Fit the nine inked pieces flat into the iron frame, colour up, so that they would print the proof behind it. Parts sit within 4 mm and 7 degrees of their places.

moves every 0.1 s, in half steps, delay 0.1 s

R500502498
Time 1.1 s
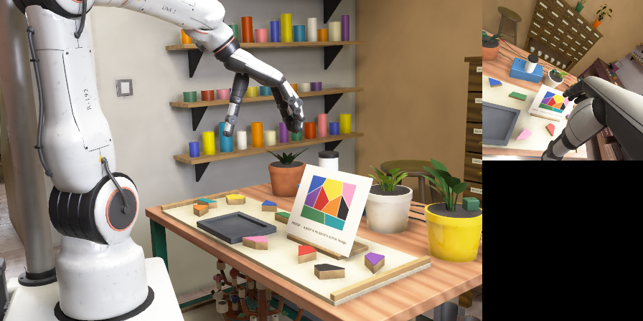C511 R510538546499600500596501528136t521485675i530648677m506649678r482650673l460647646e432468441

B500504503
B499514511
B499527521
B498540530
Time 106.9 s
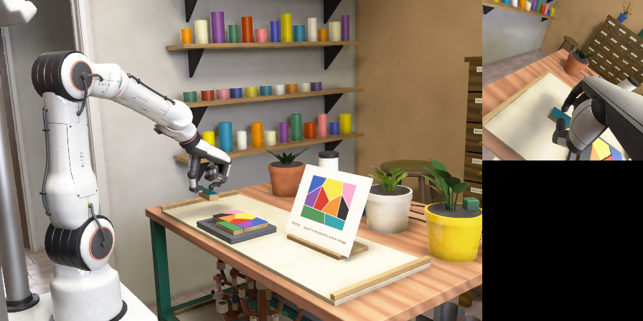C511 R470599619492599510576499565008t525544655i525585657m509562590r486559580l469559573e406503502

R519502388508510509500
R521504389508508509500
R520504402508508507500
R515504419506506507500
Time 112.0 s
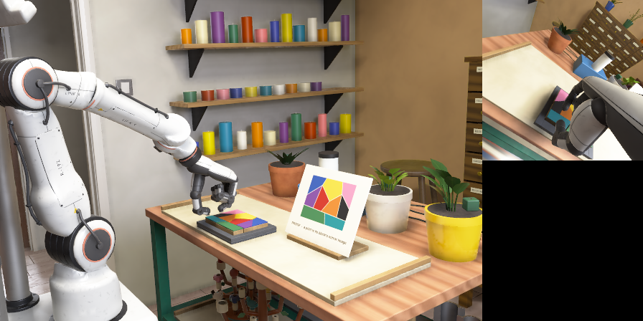C511 R477603590500600501581500558017t524539655i524593657m509562596r486559583l469556576e394506487

R537416463m500500508r500499504l501500503
R554414445m500501505r500500503l501500502
R562428438m500501503r500500503
R559446442l501500502
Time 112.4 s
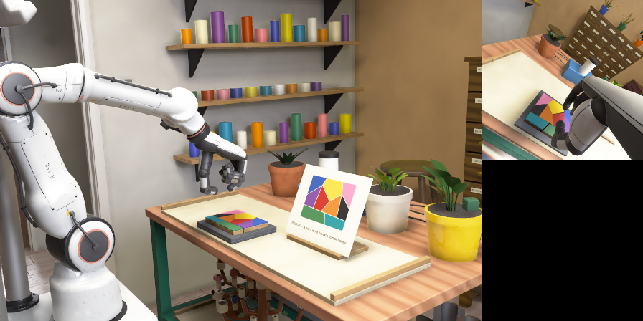C511 R487585580499600502581499559018t524539655i524594657m509562604r486558589l469556581e387508487

R541472461r500500503l500500502
R522492477m500500501r500500503l500500503
R510504490
Rr500499502l501500502
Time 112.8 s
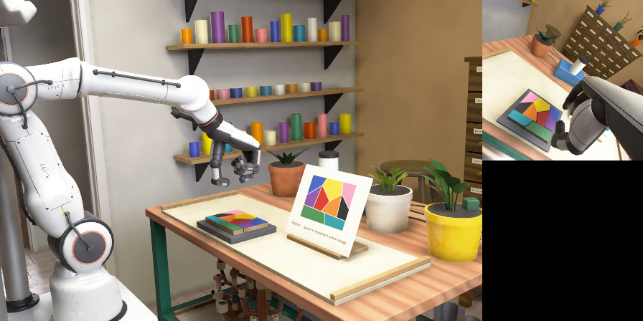C511 R492581574499600502581500559018t524539655i524594657m509562605r486558593l469556584e386507490

hold
hold
hold
hold
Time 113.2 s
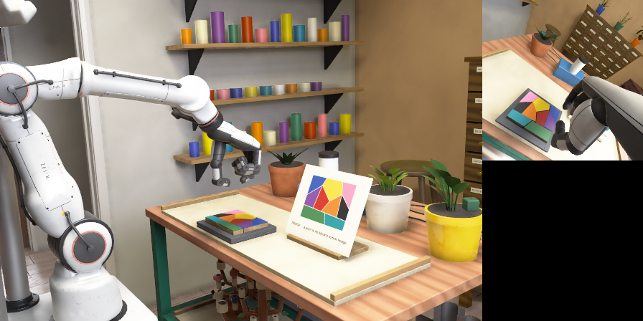C511 R492581574499600502581500559018t524539655i524594657m509562605r486557594l470556585e386507490

hold
hold
hold
hold
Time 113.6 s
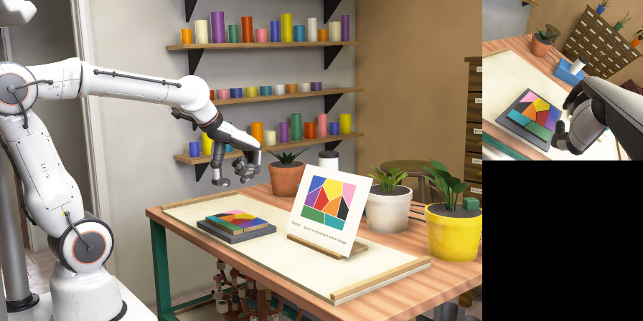C511 R492581574499600502581500559018t524539655i524594657m509562605r486557594l470556585e386507490

hold
hold
hold
hold
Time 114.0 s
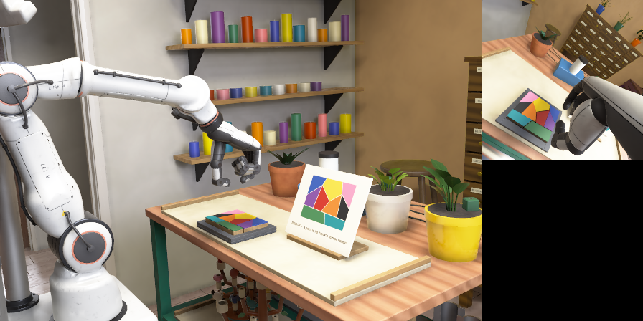C511 R492581574499600502581500559018t524539655i524594657m509562605r486557594l470556585e386507490

done
